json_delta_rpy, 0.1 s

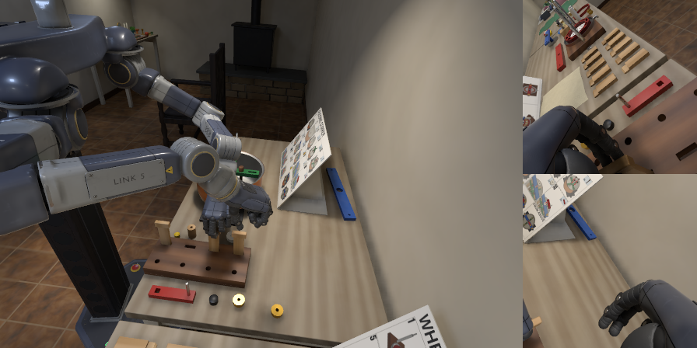R 471 -269 242, 0 0 -100, 94 34 0, 25, tips 15 27 125, 24 67 126, 7 66 126, -9 41 66, -21 39 59. L 379 -175 119, 0 0 -100, 18 98 0, 9, tips 15 -33 125, 24 -56 126, 6 -58 125, -10 -40 66, -21 -39 59. Base. Camera 441 -714 696, 9 81 -57, 100 -7 7

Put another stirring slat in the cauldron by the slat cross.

{"left": {"position": {"x": 0.0, "y": 0.0, "z": 4.8}, "grip": 0.00, "little": {"little_x": 1.0, "little_y": 0.0, "little_z": 0.0}}}
